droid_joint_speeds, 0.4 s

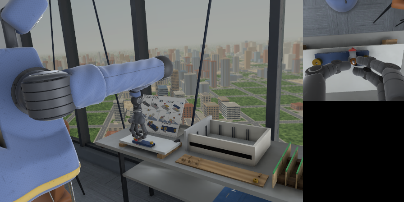R joints 93 -6 -111 73 -70 8 79, 768 247 75, 0 1 -100, -2 100 1, 6, tips 0 -17 159, 15 15 161, -15 9 159. Torso joints 735. Base. Camera -163 -959 684, 64 73 -23, 74 -67 -8

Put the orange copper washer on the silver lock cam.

[0.00, 0.00, 0.00, 0.00, 0.00, 0.00, 0.00, 1.00, 0.000, 0.000, 0.000, 0.000, 0.004, 0.002, 0.000, 0.000, 0.000, 0.000, 0.000, 0.000, 0.000]
